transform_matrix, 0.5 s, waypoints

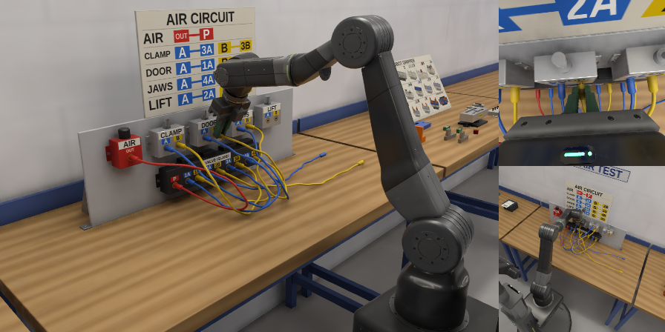R 715 79 185, 48 5 -87, 10 -100 0, 12. Base. Camera -362 846 555, 73 -59 -34, -64 -77 -1
matrix: 0.870 0.099 0.484 0.715 0.085 -0.995 0.051 0.079 0.486 -0.003 -0.874 0.185; gripper: 0.012
base: 0.000 0.000 0.000

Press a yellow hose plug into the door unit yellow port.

matrix: 0.860 0.099 0.501 0.725 0.086 -0.995 0.050 0.080 0.503 0.000 -0.864 0.186; gripper: 0.000
